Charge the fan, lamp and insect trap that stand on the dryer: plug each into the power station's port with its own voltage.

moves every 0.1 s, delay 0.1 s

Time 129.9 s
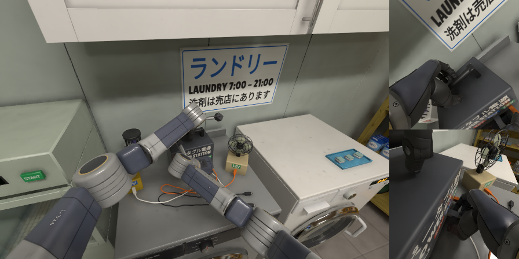C535 R505648385487588545593494537004t518532607i518557608m506543570r490540562l479540556e543613298 L492613403493598518519519404044t515483624i521424626m504424625r488424622l472421609e449574308

R499499502t502517490m500500497r500500497l500500498
Rm500500497r500500497l500500498
hold
R499499501m500500497r500501498l500501498
hold
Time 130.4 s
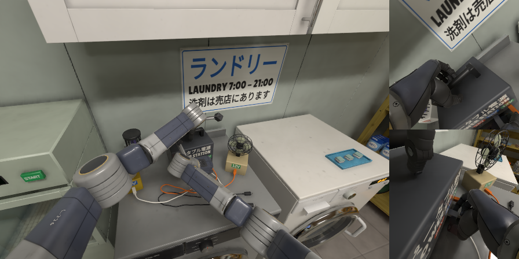C535 R505648385487588545593494537004t517532607i518558609m506543565r491541558l479541553e542613298 L492613403493598518519519404044t515483624i521424626m504424625r488424622l472421609e449574308

hold
Rt501509495i502489494
R500499500t500499500i500499500m500500501r500499501l500499501
Rt500498500i500501500
Rt500497500i500503500
Rt500496501i500504499
Rt500493500i499509499m500500503r500500502l500500502
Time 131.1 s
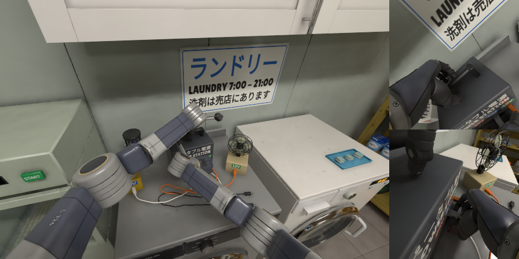C535 R505648386487588545593494537007t517529607i518560609m506543565r491540559l478540553e542612298 L492613403493598518519519404044t515483624i521424626m504424625r488424622l472421609e449574307

Rt500495499i499507499m500500506
Rt500500499m500500506r499501504
R501499498m500500505r499500504l500500502
R502499497m500500503r500500504
R501499497i500502500r500500502l500500502
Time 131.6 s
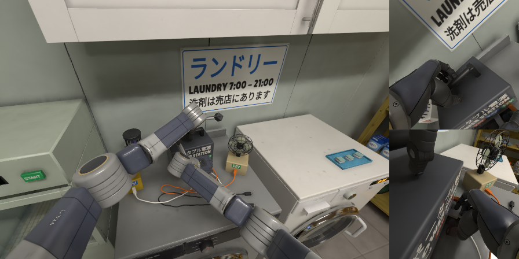C535 R505647385487588545593494537014t517526607i517566608m506543572r490540563l478540556e543613298 L492613403493598518519519404044t515483624i521424626m504424625r488424622l472421609e449574308

Rm500500501r500500502
Rl500500502
hold
R501498499i499502501r500500501l501500501 L500497499
R502495497 L500492499
R502490496l501499501 L500485500
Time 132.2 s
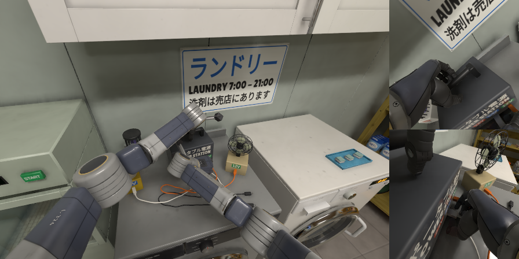C535 R505647385487588545593494537014t517527607i517568608m506543574r490540566l479540559e543613298 L492612403493598518519519404044t515483624i521424626m504424625r488424622l472421609e450574307

R502486494i499500500 L500477500
R501482490500499500500i500499500 L499473499e502483501
R498479479499497499500 L498475495501501499500
R491479469498493498500 L497481492502502497500
R481490463497488498500 L497494494501502496500
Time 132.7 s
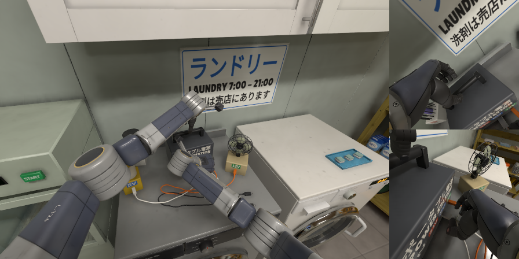C535 R505638378486589544591494540014t517526607i517568608m506543574r490540566l479539560e546615296 L492601403494598519518520404044t515483624i521424626m504424625r488424622l472421609e446568308

R473500461496485497500e502509492 L498505498499502496500
R471505462495485496500e499506494 L501510501498501496500
R474505467496487496500 L501509502498501497500
R482502476497491497500 L502506501
R490500485498496498500 L501503500
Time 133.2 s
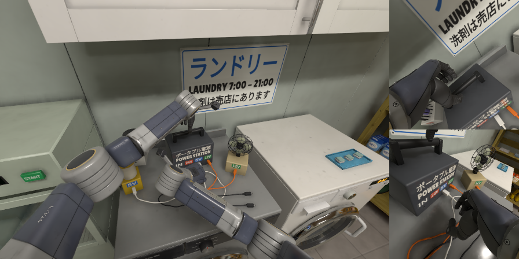C535 R491639359482592534578492562014t517526607i517568608m506543574r490540566l479539560e546619292 L492603403501598517517517403044t515483624i521424626m504424625r488424622l472421609e445571308

R495499492 L500501499
hold
hold
R501500500
hold
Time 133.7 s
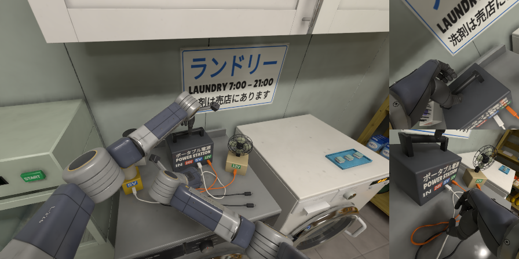C535 R490639356483593532577492564014t517526607i517568608m506543574r490540566l479539560e545619292 L492604403501598517517517403044t515483624i521424626m504424625r488424622l472421609e445571308

Li500499500
L500499498500500499500t500504501i499494501m500506497r500502499
R500499499 Lt499514501i497483501m500519485r500517491l502509499
Lt500523500i495476499m501530467r502534471l504527489
Lt500523498i495478497m502525459r502532453l506538468
Lt501517497i497487497m502513469r502517459l505529456
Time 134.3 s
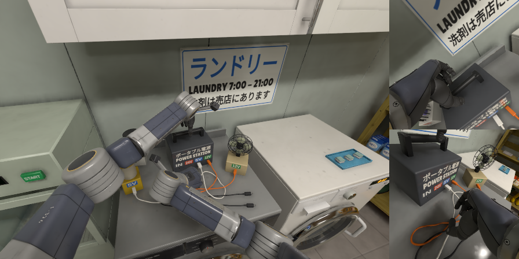C535 R490639356483593532577492564014t517526607i517568608m506543574r490540566l479539560e545619292 L492604403502598517517517403059t515500625i517403626m505450601r488451602l475441603e445571308

Lt500508498m501503482r501504477l502512464
Lm500500492l500502484
Lr500500498l501500497
Lr500499496l500499497
Ri500500501m500501501 Lr500500498l501500498
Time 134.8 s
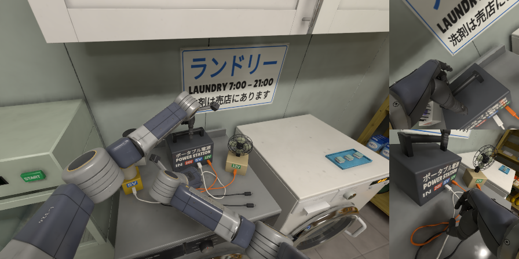C535 R490639356483593532577492564014t517526607i517568608m506543574r490540566l479539560e545619292 L492604403502598517517517403072t515512623i516395624m506457574r490460569l479462562e445571308

Rt501496506i499506508m499501508r500500503 Lr500500498l500500498
Rt501483515i500520516m498507527r500498517l501496509 Lr500500499l500500499
Rt499470517i502531515m498533546r498518545l500505533
Rt499471510i504527507m498557541r495553552l495535547
Rt498478501i504514500m499553523r497566535l491564533
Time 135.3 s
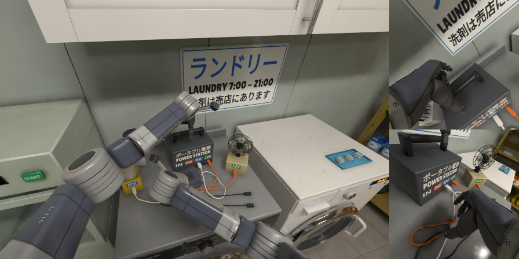C535 R490639356483593532577492564072t517499625i518600626m503573621r488556612l479544594e545619292 L492604403502598517517517403072t515512623i516395624m506457574r490460566l479461560e445571308

Rt498489498i503506498m501529505r500549510l494554512
Rm501513499l498529496
Rr501507498l500512494
hold
Rm500501500l499505497 B501495500
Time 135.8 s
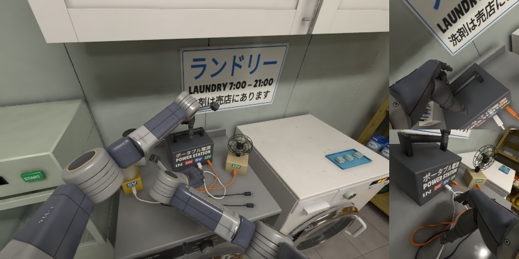C535 R490639356483593532577492564096t515488623i521601626m504606625r488606622l473600604e545619292 L492604403502598517517517403072t515512623i516395624m506457574r490460566l479461560e445571308

B503483500
B506468501
B508458501
B509458501
B507467500
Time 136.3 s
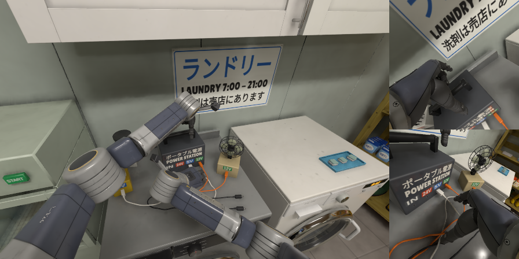C535 R489639356482593532577493563096t515488623i521601626m504606625r488607621l473601604e541619291 L492604403502598517517517403072t515512623i516395624m506457574r490460566l479461560e442571307

R496499498500499500500 B503484500
hold
hold
hold
hold
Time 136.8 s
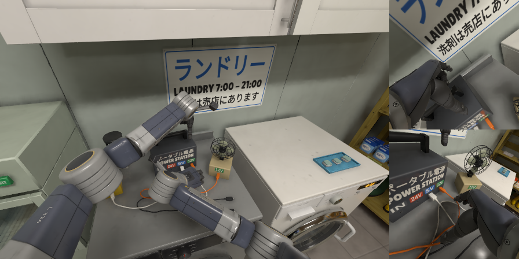C535 R490638356483593532576492564096t515488623i521601626m504606625r488607621l473601604e547619293 L492604403503598517517517403072t515512623i516395624m506457574r490460566l479461560e446571309

hold
hold
hold
hold
hold
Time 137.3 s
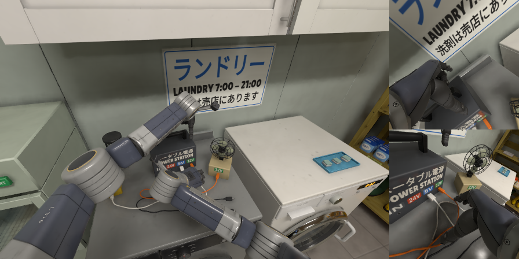C535 R490639356482593532576493564096t515488623i521601626m504606625r488607621l473601604e545619292 L492604403502598517517517403072t515512623i516395624m506457574r490460566l479461560e445571308

hold
hold
hold
hold
hold
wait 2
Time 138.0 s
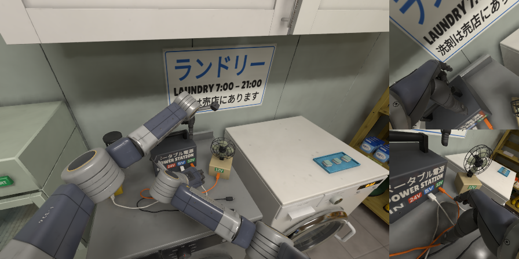C535 R490639356482593532576493564096t515488623i521601626m504606625r488607621l473601604e545619292 L492604403502598517517517403072t515512623i516395624m506457574r490460566l479461560e445571308

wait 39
R506497498501498500500t500512501i500496500m500492500r500492500l500493504 L502501495500500499500t500488502i499513502
R512494495501495500500t500516501i500491500m500488500r500488500l500489505 L504503491500501498500t500484500i499517498
R522490492502490499500t500515501m500488500r500488500l500488504 L507505484500502497500t500485498i500515496
R531486489503486499500t500512500i500496498m500488500r500488500l500488502 L510508477499502496500t500490493i500512487
R537482488503484499500t500513500i500494499m500488500r500488500l500489500 L512511473498502495500t500489486i501512485
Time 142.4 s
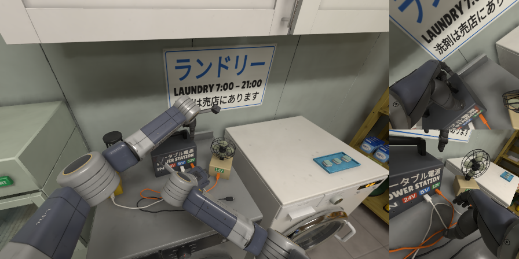C535 R501634353478592532564490576069t515507624i521591626m504590625r488590622l473584609e555624286 L496607396508598516515515402041t515493620i515418616m506457574r490460566l479461560e440575307

R539479488503482499500t500512500i500490500m500488500r500488500l500496500e538512473 L513512472499503494500t501490485i502511488
R539478489503482498500t500504500i500488500m500488500r500489500l500497500e535509472 L514512470499503494500t501488489i502510494
R539477491503482498500t500503500i500490500m500495500r500495500e529507473 L514513469498503494500t501488495i501509499
R538476494502482498500t500502500i500496500m500496500r500496500e526503477 L514514468498503493500t501490498i500505500
R538475496501482497500e525498485 L515515467498503492500t501492499i500505500
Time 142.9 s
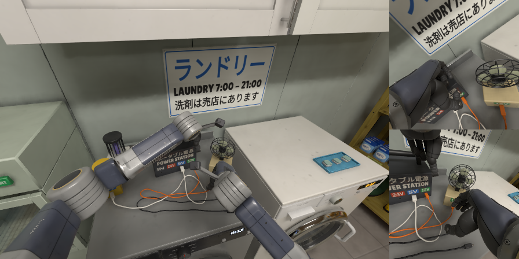C535 R519623349471591528538484591047t515516624i521578626m504578625r488579622l473579609e573629272 L503614381519597514512512401018t517476607i517431608m506457574r490460566l479461560e432585304

R536473500501482496500t501512498i500495499m500495499e526492495 L517516465498503492500t500500499i501504498m500500499r500499499l500500499
R535473503501482496500t500503500i500497500m500499500e528486503 L518517464498503493500t499504500i500502500m500499500r500499500l500499500e492520491
R533474509500483494500t500498500i500499500e530480511 L519518463498504492500t500500501m500499500e493520490
R530475514499484492500e528474516 L520519462498504492500m500500501e495524489
R526477520499484491500e525471520 L520521461498503492500t501496500e498524487
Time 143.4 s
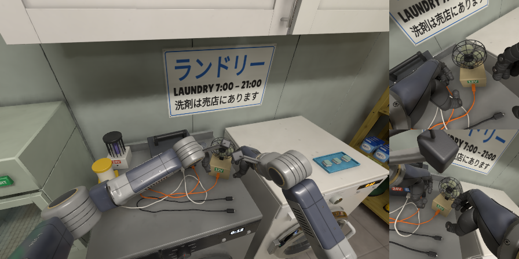C535 R539608354473595518502482598043t515518624i521576625m504576625r488577622l473579609e588620274 L515625360536593509507507400014t517474607i517433608m506456574r490459566l478460560e428597299

R523480524500485490500e521469522 L520521461498503492500t501495498i501506498m500500499r500500499l501500499e499524486
R520483529500486488500 L520522463497504492500t500499500i500501500m500500499r500501500l501501500e500524485
R517485532501487487500 L521522464497504492500m500500501e501523485
R514488535502488487500 L519523467498503492500m500500501e502522484
R512491536502489487500 L517524470498502493500e502521484
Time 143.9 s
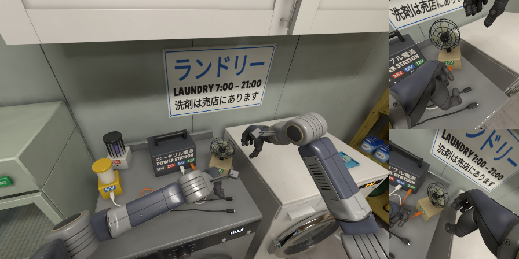C535 R550600369490598514476484596044t515517624i521576625m504576625r488577622l473579609e596603287 L526636342548588503502502400012t517472607i517435608m506457575r490460566l479461560e428610290

R510493535503490487500 L513525476498502495500i500499500
R509495532503491487500 L509524483499502497500
R506497524503493490500 L504518491499501498500
R503498515502496494500 L501512496
R501499506 L499506498
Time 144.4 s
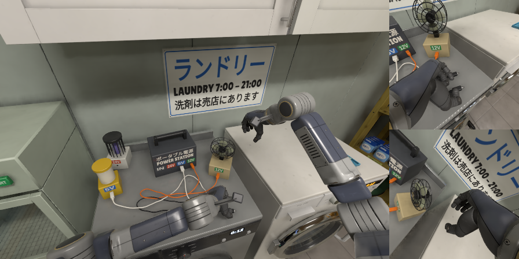C535 R555598384507598517459487590044t515517624i521576625m504576625r488577622l473579609e594592295 L531646334553585500499500400012t517472607i517434608m506456574r490460566l479461560e429617284

hold
R500499498501500500500 L499499499
hold
hold
hold
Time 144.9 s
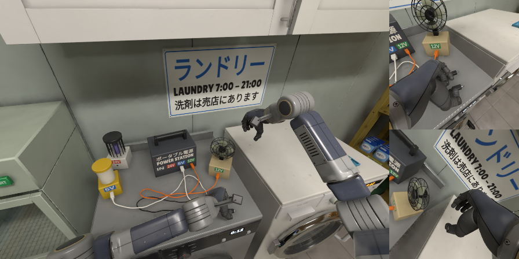C535 R555598385507598518459486590044t515517624i521576625m504576625r488577622l473579609e594592295 L531647334553585500499500400012t517472607i517434608m506456574r490460566l479461560e429617284

R498500499 L499499500
R497500499
hold
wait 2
L499503498
L499508497
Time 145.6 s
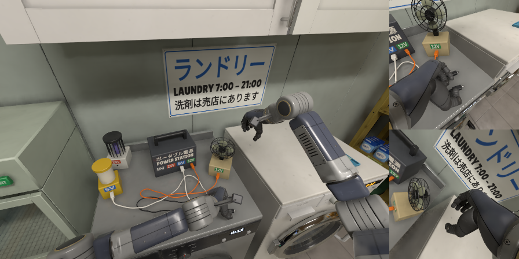C535 R555598385507598518459486590044t515517624i521576625m504576625r488577622l473579609e594593295 L531647335553585500499500400012t517472607i517434608m506456574r490460566l479461560e429617283

L499511498
L500511498
L499510499e500501498
L499507499e499500500
R499499499 L499503499
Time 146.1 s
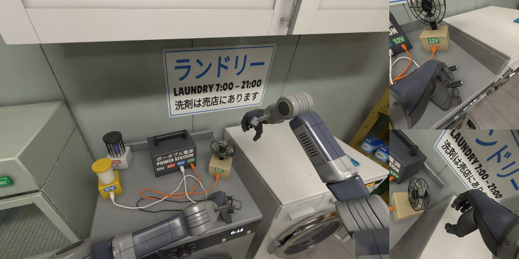C535 R555598385507598518459486590044t515517624i521576625m504576625r488577622l473579609e594593295 L531653334553585500499500400012t517472607i517434608m506456574r490460566l479461560e429619282

hold
hold
hold
Lt500495500i500505500
hold
hold
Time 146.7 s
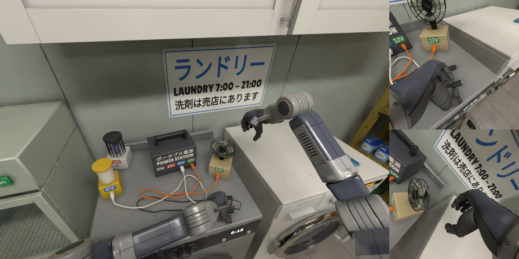C535 R555598385507598518459486590044t515517624i521576625m504576625r488577622l473579609e594593296 L531653334553585500499500400009t518470606i518436608m506456574r490460566l479461560e429619282

Li501505500
hold
Lt499498500i500505500
Lt499497500i500505500
Lt500501500i500501500
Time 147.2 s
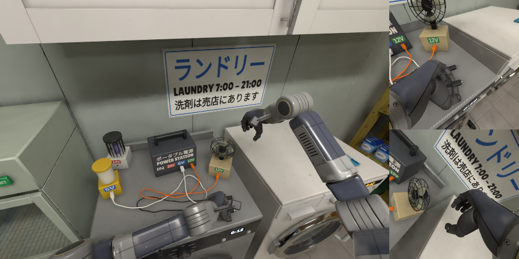C535 R555598385507598518459486590044t515517624i521576625m504576625r488577622l473579609e594593296 L531653334553585500499500400003t518467606i518442608m506457574r490460566l479461560e429619282

Lt500494497i501507497m500500498r500499499l500499499
Lt501486493i503513492m500500497r500500497l500500497
Lt502481490i504517489m500500497
Lm500500497r500500497l501500497
Lm500500497r500500497l501499497
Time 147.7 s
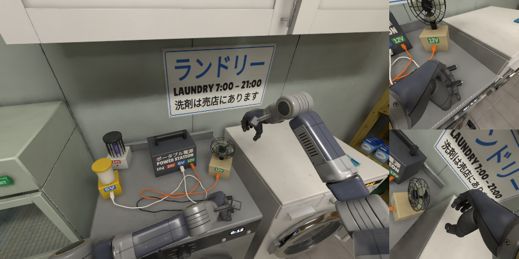C535 R555598385507598518459486590044t515517624i521576625m504576625r488577622l473579609e594592296 L531653334553585500499500400001t518466606i518443608m506456571r490460563l479461557e429619282

Lm500500497r500500497
Lm500500497r500500497l500500498
Lm500500497r500500497l500500498
hold
R495499500t500496500i500504500m500504500r500504500l500504500 L499499499500499500500m500500497r500499498l500499498
R489498501 L498493499
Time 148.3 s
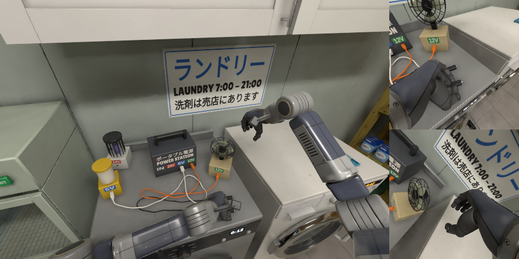C535 R554598385507598518459486590044t515517624i521576625m504576625r488577622l473579609e594592296 L531653334553585500500500400001t518466606i518443608m506456566r491460559l479460553e429619282

R479496503499499500500 L495486502498496500500t501484491i503516490m500499497r499499498
R467495504498499499500 L489480508497490500500t501488494i503512493r499499498l500499499
R462494505498499499500i500501500e482486518 L484481511496485500500t500492496i501509495m500499498
R465495505498500499500e483486516 L482485512495483499500i501509495r500499499
R469495504499500500500 L481489513495482499500r500498499
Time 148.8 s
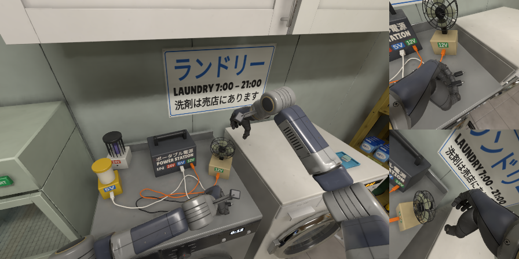C535 R539597388508599515458490590052t515513624i521580625m504580625r488581622l473583609e586587303 L525645339553585505520494402002t518466606i518443608m506455562r490459556l478459551e431618283

R472496503499500500500 L481492513495482499500e504497505
R473496503499499500500 L481494513495482499500e504496505
R474497503 L481496513496482499500e504497504
R474497503499500500500 L481496513496482498500
R475496502 L481496512496482498500
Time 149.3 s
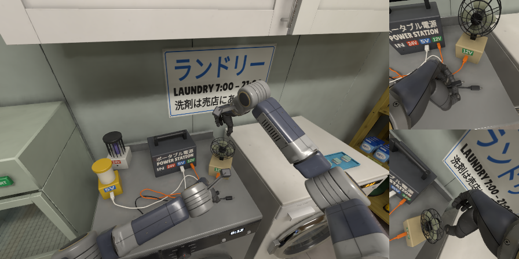C535 R526595390508599513457492590052t515513624i521580625m504580625r488581622l473583609e577583309 L516642346552584515548486414002t518466606i518443608m506455562r490457556l478459551e433617285

R475497502 L481497511496482498500
R476497502500500499500 L481498511497482497500
R476497502499500499500 L481498511497482497500
R476497502 L481499510497482498500e504497504
R477498502 L482499508498482498500e504496505
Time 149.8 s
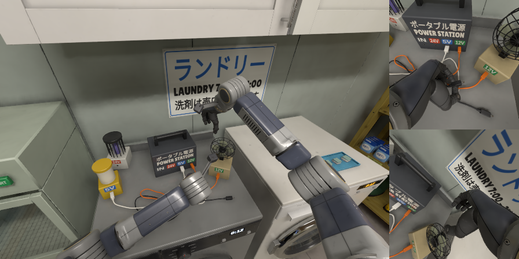C535 R512594392509599511457494590052t515513624i521580625m504580625r488581622l473583609e567579313 L505641353549583526573477436002t518466606i518443608m506455562r490457556l478459551e436616286

R477498502 L482499507498481497500
R477498502500500500500 L483499507499481497500
R477498501 L484500506499482498500
R477498501 L485501503499482498500
R478499501e482490504 L485501502499481498500
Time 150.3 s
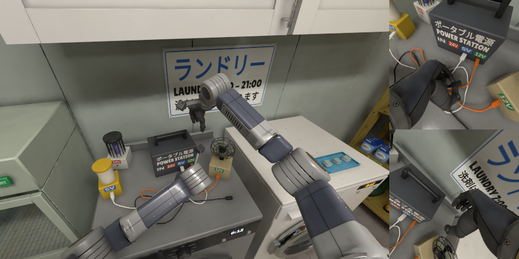C535 R500593393509599510457494590052t515513624i521580625m504580625r488581622l473583609e557576315 L496641358541582540589471466002t518466606i518443608m506455562r490457556l478459551e439616287

R478499501 L486502500499481499500
R479499501 L487502498499482500500
R479500501 L489503495499482500500e507497503
R478500501501501500500 L490503494499481500500
R477501500 L490504493499481500500
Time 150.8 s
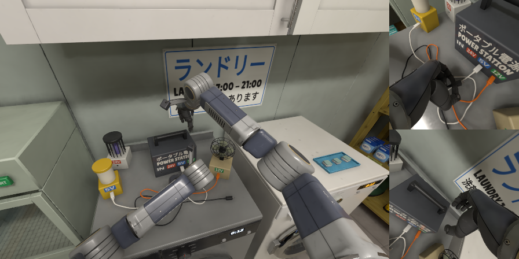C535 R488594395509599510457494590052t515513624i521580625m504580625r488581622l473583609e548572316 L488643358527582550595470499002t518466606i518443608m506455562r490457556l478459551e443615288

R477503499501500500500 L490506493499481500500
R475504499502500500500 L490508496499482501500
R471506500503500501500 L488509502498483501500
R471508499503500501500 L488508510499488501500
R475509498503501501500 L490505516500494500500
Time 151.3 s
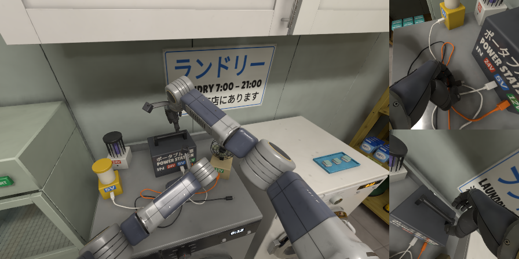C535 R473597396508599514458491590052t515513624i521580625m504580625r488581622l473583609e536571315 L481647358507584554590471533002t518466606i518443608m506455562r490457556l478459551e448614289

R480510498503501501500 L491501518500498500500
R484511498503500501500 L493499517
R488512498 L494499515
R491512498 L495499513
R495509498501500500500 L497499508
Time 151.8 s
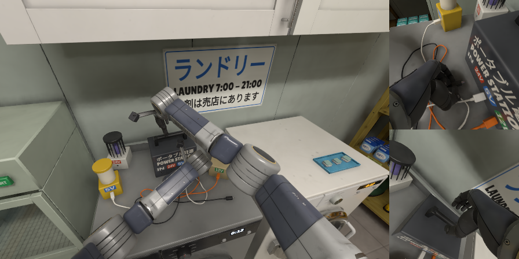C535 R464603395507598517459487590052t515513624i521580625m504580625r488581622l473583609e530573313 L478648367506584554589471535002t518466606i518443608m506455562r490457556l478459551e450610292

hold
L500499499
hold
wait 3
R502499499 L501500499
hold
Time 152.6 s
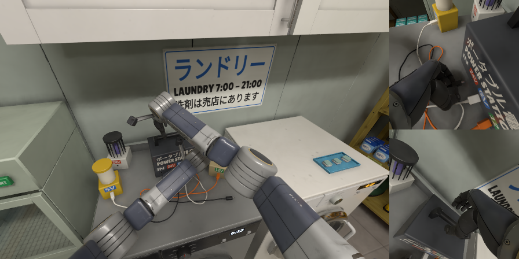C535 R464604395507598518458487590052t515513624i521580625m504580625r488581622l473583609e531574313 L477648369506584554589471534002t518466606i518443608m506455562r490457556l478459551e450610293

L501499499
hold
hold
R500505498t500504500i500496500m500496500r500496500l500497500 L499498501501499500500
R500511497t500505500i500495500m500495500r500495500l500496500 L498498503502498500500
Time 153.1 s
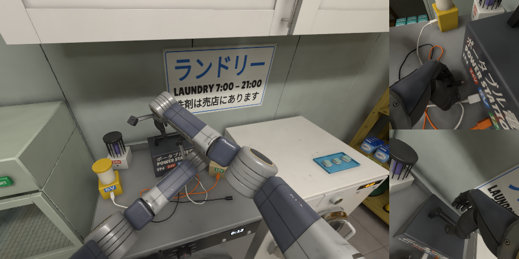C535 R464605395507598518458487590051t515514624i521580625m504579625r488580622l473582609e531574313 L477648369506583555589471535002t518466606i518443608m506455562r490457556l478459551e450609293

R500517497t500505500i500495500m500495500r500495500l500496500 L497498504502497501500
R500520498t500504500i500495500m500495500r500495500l500496500 L498498504502497501500
R501518499t500504500i500495500m500495500r500495500l500496500e501506499 L499498502
R501513499i500495500m500495500r500495500l500496500
R501507499t500504500i500494500m500495500r500495500l500496500
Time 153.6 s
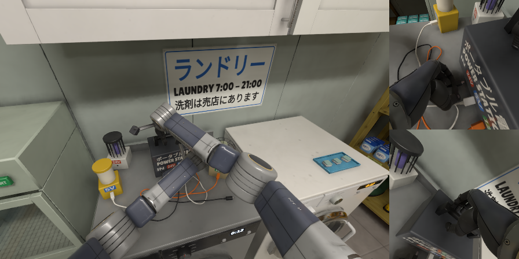C535 R464614395507598518458487590036t515521624i521571626m504571625r488572622l473576609e532579313 L476647371503582557588471537002t518466606i518443608m506455562r490457556l478459551e451608293

R500502498t500504500i500495500m500495500r500495500l500496500
Rt500504500i500494500m500495500r500495500l500496500
Rt500504500i500494500m500495500r500495500l500495500
Rt500504500i500494500m500495500r500495500l500495500
Rt500504500i500494500m500495500r500495500l500495500
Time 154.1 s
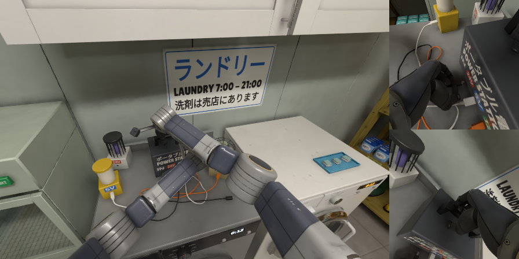C535 R464615395507598518458487590022t515525624i521562626m504563625r488564622l472569609e532579313 L476647371503582557588471537002t518466606i518443608m506455562r490457556l478459551e451608294

Rt500504500i500494500m500495500r500495500l500495500
Rt500505500i500494500m500495500r500495500l500494500
Rt500505500i500494500m499495500r500495500l500494500
Rt500505500i500494500m499495500r500495500l500494500 Lt502492496i502509494m500500501
Rt500505500m500495500r500495500l500494500
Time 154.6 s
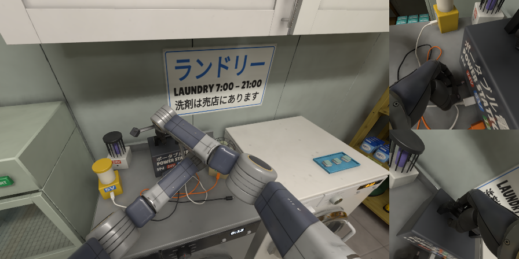C535 R464615395507598518458487590008t515532624i521554626m504555626r488556622l472560609e532579313 L476647371503582557588471537002t518466606i518443608m506455562r490457556l478459551e451608293

Rt500505500i500497499m500495500r500495500l500494500
Rt500505500r500496500l500495500
Rt500505500l501499500
Rt500505500l501500499
Rt500505500
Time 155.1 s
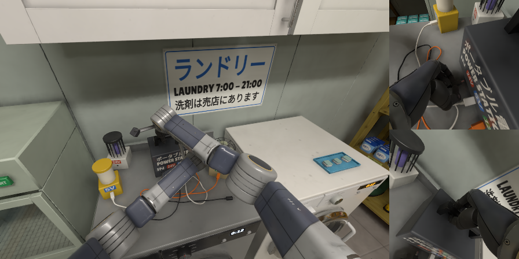C535 R464615395507598518458487590000t515539625i521553626m504551626r488551622l472557610e532579313 L476647371503582557588471537002t519466606i519443608m506455563r490457556l478459551e451608293

Rt501507498i500494498m500497499r500496500l500497499
R501499498t502519492i499487495m501494497l500497499 L499499499501502500500e495499501
Rt504529484i498481491m501491495l501497499 L499500500502505501500
Rt504529484i498480490r501495497l501496499 L499500500502506501500
Rm501493496r501495497 L499499499502506501500
Rt503526487
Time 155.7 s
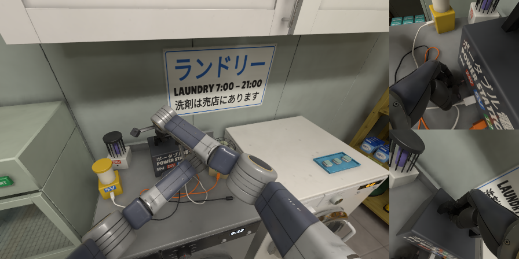C535 R464615395507598518458487590000t515544622i521551625m504546623r488547621l472557610e532579312 L476648371506581558591471530002t519466607i519443608m506455563r490457556l478459551e448610292

Rr500497499 L500499499
Rl501495499
Rt503527486
Rr501496498
R502499498i498480491 L500499501501501500500
R502501498l502495498 L498499503
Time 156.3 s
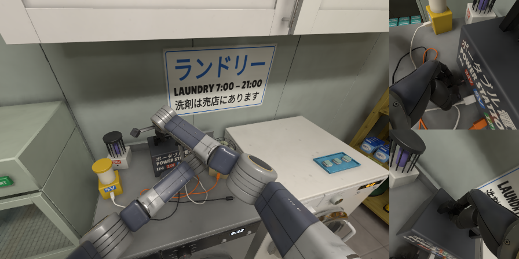C535 R464615395507598518458486590000t516544623i522552625m506546623r488546621l472556610e532579312 L476647372508580559592471527002t519466607i519443608m506455563r490457556l478459551e447610292

R502502498 L498500503
R502503497t502526487 L499499502
R503506496l501496499 L500499502
R504508496499501500500 L499498503
R504510495498501499500 L499498504
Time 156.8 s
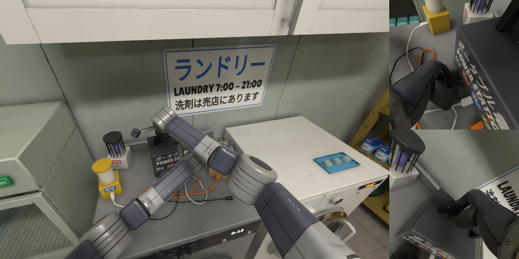C535 R464616395507598519458486589000t516544623i522552626m506546623r488546621l472556610e532579313 L475648374508580559592471527002t519466606i519443608m506455563r490457556l478459551e447609293

R505513495 L498498504501500500500t500490495i502510494
R505515494497502499500t503527485i497481491l501496499 L498498504t500488494i502512493
R505517494 L498499505t501486493i503513492
R505518495 Lt502485492i501515490
Rt503527486 Lt504483491i500517489
